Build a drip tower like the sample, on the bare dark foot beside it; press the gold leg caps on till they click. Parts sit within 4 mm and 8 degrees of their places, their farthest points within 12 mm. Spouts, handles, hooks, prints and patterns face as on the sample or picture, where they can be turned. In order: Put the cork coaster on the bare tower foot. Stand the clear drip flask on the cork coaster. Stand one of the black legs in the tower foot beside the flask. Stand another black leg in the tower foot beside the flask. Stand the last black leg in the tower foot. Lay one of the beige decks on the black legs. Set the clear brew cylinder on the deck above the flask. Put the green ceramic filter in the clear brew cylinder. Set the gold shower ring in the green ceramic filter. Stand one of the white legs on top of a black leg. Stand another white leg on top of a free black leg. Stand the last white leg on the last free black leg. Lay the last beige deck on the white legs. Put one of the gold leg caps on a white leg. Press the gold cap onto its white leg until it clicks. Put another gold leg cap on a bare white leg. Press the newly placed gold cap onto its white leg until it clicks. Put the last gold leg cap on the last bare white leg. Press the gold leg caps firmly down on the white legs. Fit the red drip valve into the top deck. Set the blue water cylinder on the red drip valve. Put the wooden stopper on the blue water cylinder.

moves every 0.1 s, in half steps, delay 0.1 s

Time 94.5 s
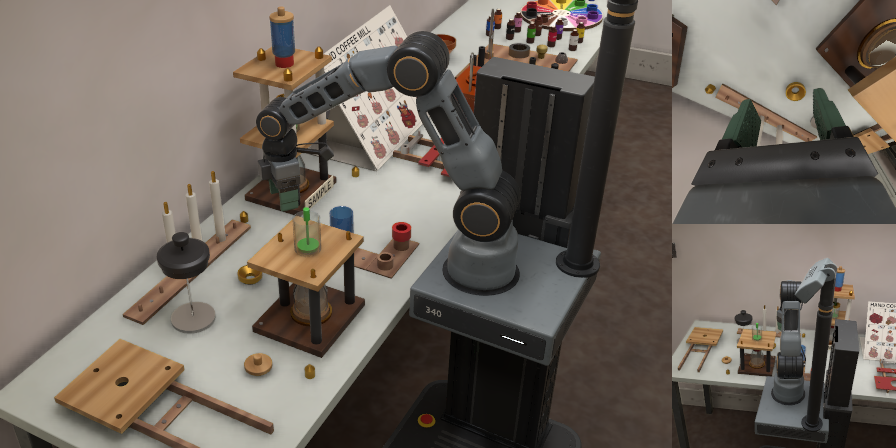C534 R462752642500600500535500406071e532658613

R453594494501516503500
R450590481502522501500
R448586467500526500500
R449578453500530500500
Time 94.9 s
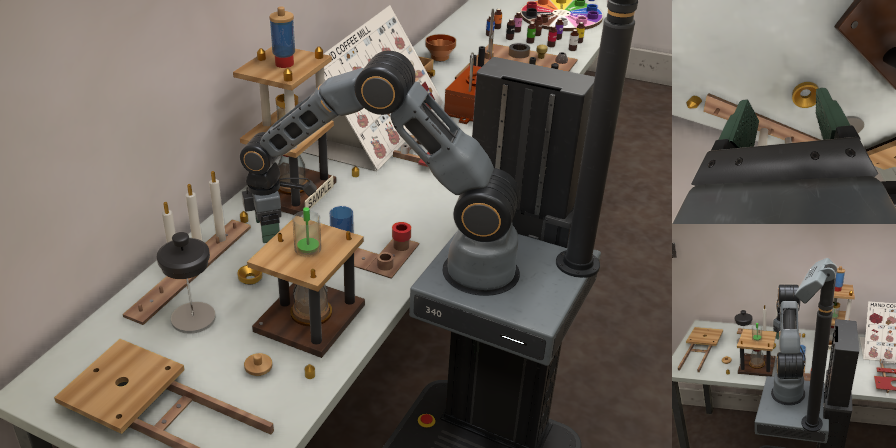C534 R451772640500600500522500403072e517669618

R454570447502530501500
R466550455502524501500
R478530468499518502500
R491514484
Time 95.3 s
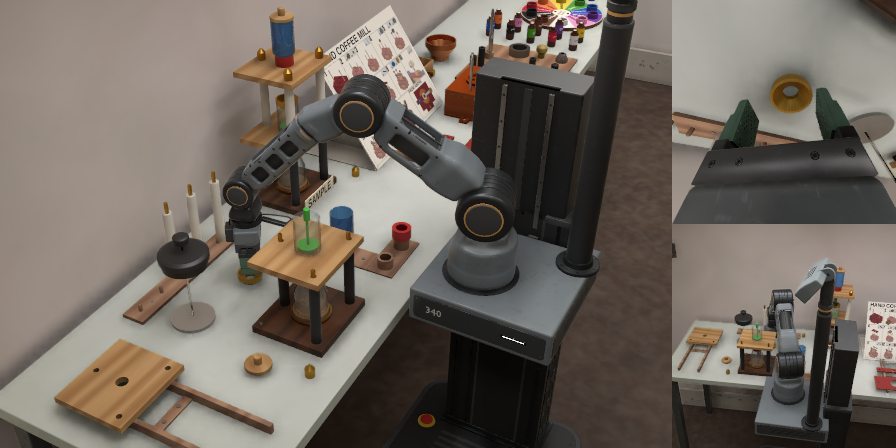C534 R442785631500600500502500400072e506680615

hold
R499500497
hold
hold
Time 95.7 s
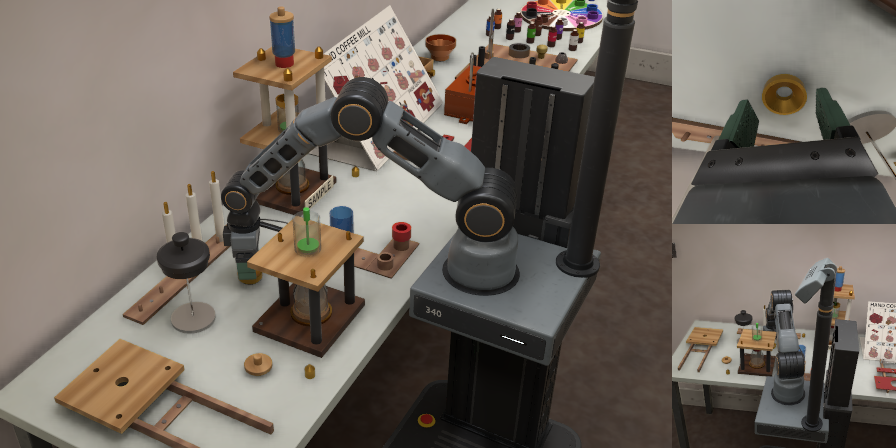C534 R441786630500600500500500400072e504681614

hold
R500514500
R501530498
R501532498
R500524500
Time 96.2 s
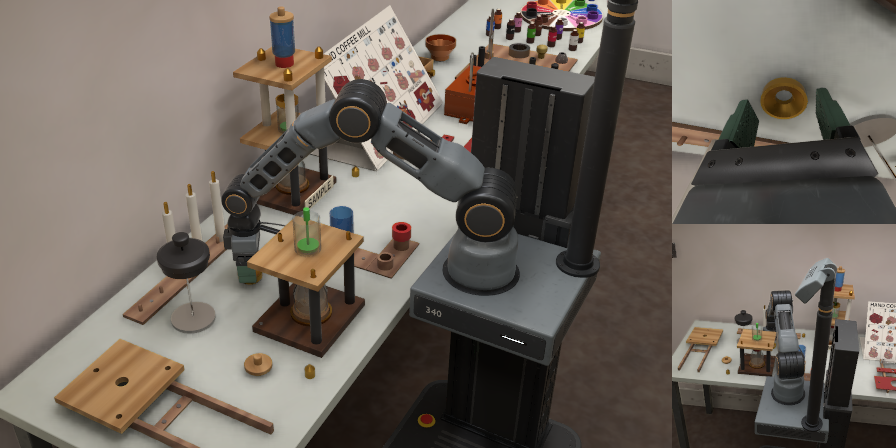C534 R441789629500600500500500400072e503683614

R500512500
R502504501
hold
R500500500502500501478
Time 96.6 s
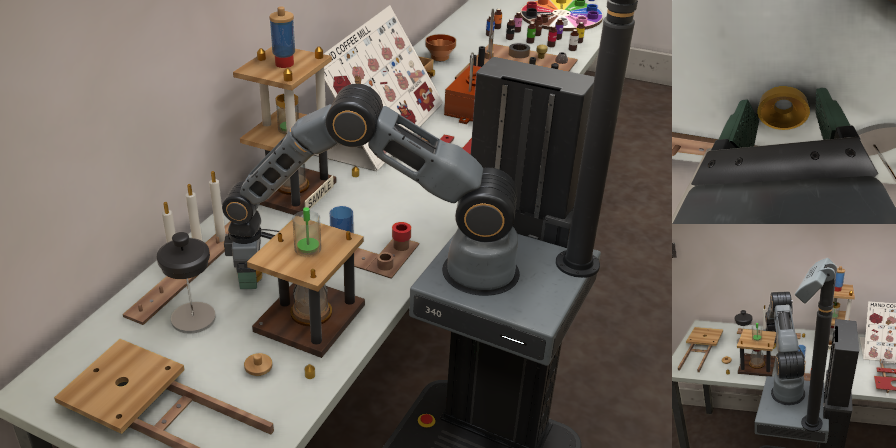C534 R442792629500600500500500400072e502684615

hold
hold
R500498500
hold
